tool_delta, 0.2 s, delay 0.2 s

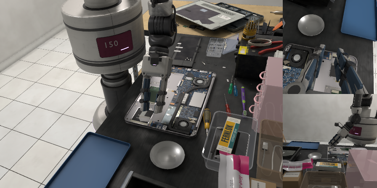R -18 540 607, -20 79 -58, -92 5 39, 33. Camera 616, -6 63 78, 100 10 0

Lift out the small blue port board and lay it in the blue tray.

R499499528500500500500
